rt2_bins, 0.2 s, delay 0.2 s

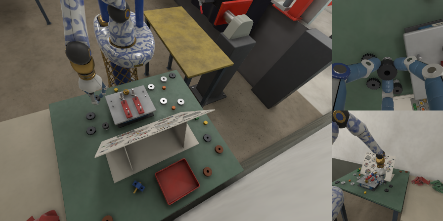R 425 -236 99, 0 -2 -100, 69 73 -2, 24, tips 0 -20 146, 16 9 146, -18 10 146. Base. Camera 914 -191 725, -42 31 -85, 42 90 12

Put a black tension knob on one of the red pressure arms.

0 143 142 136 127 128 186 239 128 128 128 128 128 128 128 128 128 128 128 128
